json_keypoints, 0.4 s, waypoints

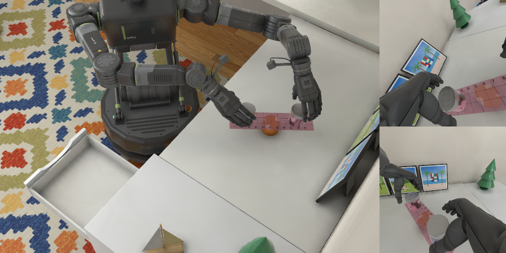R 565 336 843, -16 60 -78, 94 33 6, 88, tips 15 -5 125, 21 98 126, 4 98 126, -13 99 122, -28 96 106. L 591 532 848, -1 9 -100, -99 -14 0, 88, tips 15 5 125, 21 -98 126, 4 -98 126, -13 -98 122, -28 -98 105. Camera 1524 21 2121, -58 7 -81, 14 99 -1
{"right": {"points": [583.9, 263.1, 936.6, 514.0, 317.9, 839.6, 615.6, 353.4, 846.3], "thumb": [14.5, -4.5, 124.5], "index": [21.2, 98.5, 125.6], "middle": [4.4, 98.2, 125.8], "ring": [-12.6, 98.8, 121.7], "little": [-27.5, 96.1, 106.5]}, "left": {"points": [592.7, 521.7, 967.4, 537.6, 524.7, 847.9, 644.6, 539.7, 847.8], "thumb": [15.2, 4.7, 124.6], "index": [21.3, -98.4, 125.6], "middle": [3.6, -98.3, 125.9], "ring": [-12.6, -98.4, 121.9], "little": [-28.1, -98.4, 105.1]}}

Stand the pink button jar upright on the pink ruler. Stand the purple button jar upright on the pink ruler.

{"right": {"points": [588.5, 187.3, 985.3, 518.5, 242.0, 888.3, 620.1, 277.5, 895.0], "thumb": [14.6, -4.7, 124.5], "index": [21.1, 98.5, 125.6], "middle": [4.5, 98.7, 125.8], "ring": [-12.5, 98.4, 121.6], "little": [-27.8, 98.3, 105.5]}, "left": {"points": [550.1, 527.0, 1046.4, 494.9, 530.2, 926.9, 602.0, 545.2, 926.8], "thumb": [15.3, 4.3, 124.7], "index": [21.2, -97.9, 125.6], "middle": [3.7, -98.8, 125.9], "ring": [-12.5, -98.2, 121.9], "little": [-28.1, -98.6, 105.4]}}
